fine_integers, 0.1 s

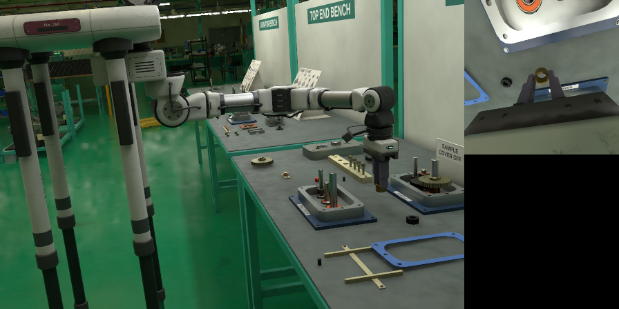R 772 -303 898, 0 -1 -100, 0 100 -1, 26. Base. Camera 219 -1480 1309, 13 96 -23, 98 -15 -9
77245,-30284,89833,1,31368,-98,2638,0,0,0

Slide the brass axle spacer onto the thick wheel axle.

74004,-30114,93494,20,31396,-65,0,9,12,-2
